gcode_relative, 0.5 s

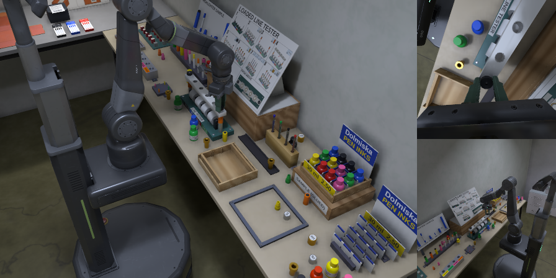R 439 -46 151, 0 0 -100, 84 55 0, 25. Base. Camera -170 -1174 1088, 33 68 -65, 89 -45 -1

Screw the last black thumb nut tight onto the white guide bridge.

G91 G1 X-0.1 Y0.0 Z-0.3 A-0.2 B0.2 C-58.9 S18.4
